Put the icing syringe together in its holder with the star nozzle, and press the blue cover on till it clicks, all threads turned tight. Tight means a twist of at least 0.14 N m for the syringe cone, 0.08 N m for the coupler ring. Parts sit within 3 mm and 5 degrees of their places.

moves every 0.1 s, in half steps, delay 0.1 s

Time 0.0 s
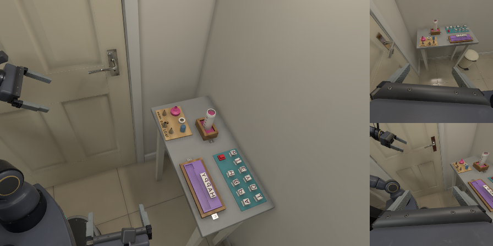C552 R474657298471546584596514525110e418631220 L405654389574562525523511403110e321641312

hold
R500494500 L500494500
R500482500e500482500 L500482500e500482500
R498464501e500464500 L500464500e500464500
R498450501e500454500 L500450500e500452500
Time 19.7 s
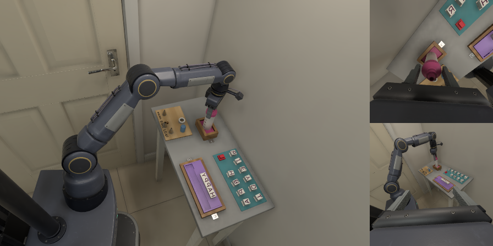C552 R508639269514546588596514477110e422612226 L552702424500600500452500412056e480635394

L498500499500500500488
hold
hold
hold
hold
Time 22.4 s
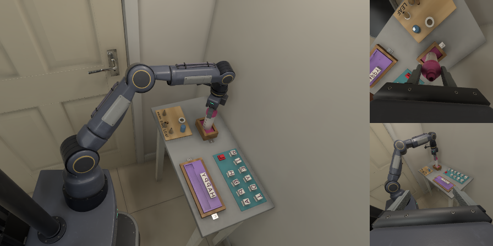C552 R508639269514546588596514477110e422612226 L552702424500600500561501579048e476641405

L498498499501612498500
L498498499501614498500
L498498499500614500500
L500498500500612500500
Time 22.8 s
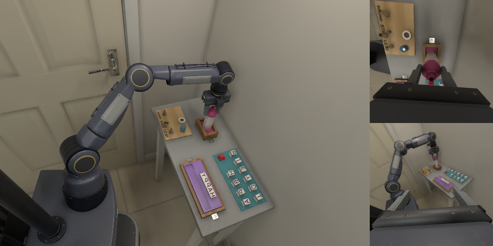C552 R508639269514546588596514477110e422612226 L552702424500600500599500512048e476643407

L498498499500610500500
L497498501500610500500e497514515
L498500499500608500500
L498500499498594499500
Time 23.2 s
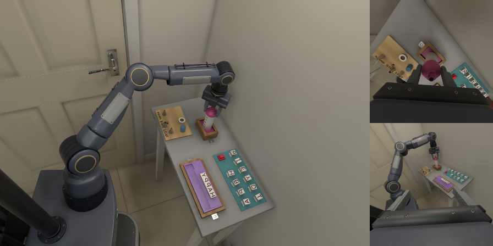C552 R508639269514546588596514477110e422612226 L552703424499600500580501440048e475645409

L498498499498578499510
L498498499500546500508
L498498499500518500500
hold
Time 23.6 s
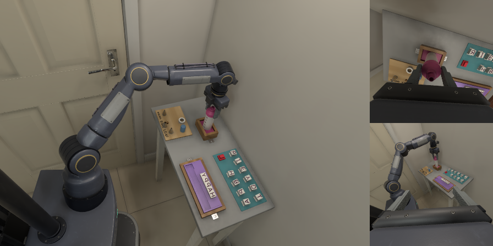C552 R508639269514546588596514477110e422612226 L552703424499600500552500415057e475646410

hold
hold
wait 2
L498498499501470498500
L498498499501438498500
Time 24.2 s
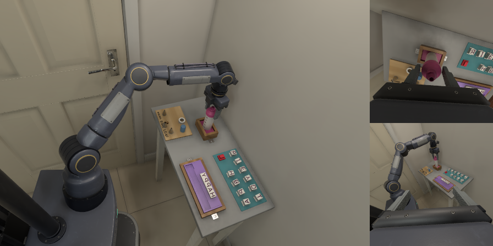C552 R508639269514546588596514477110e422612226 L552703424500600500553500415056e475645410

L498498499500408500500
L498498499500394500500
L498498499500386500500
L498498499500384500500e501494491
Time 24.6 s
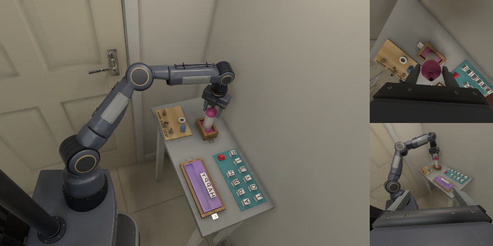C552 R508639269514546588596514477110e422612226 L552703424500600500594500467056e475643408

L498498499500384500500
L498498499500382500500
L498498499500384500500
L498498499500384500500
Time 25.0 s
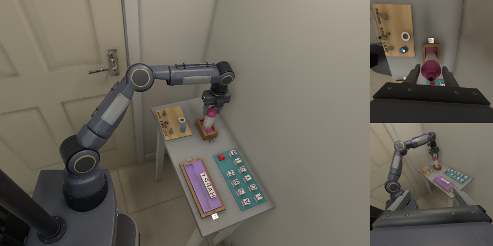C552 R508639269514546588596514477110e422612226 L552703424500600500589500546056e476641406

L497498501500382500500
L497498501500382500500e503494492
L498498499500382500500
L498498499500382500500
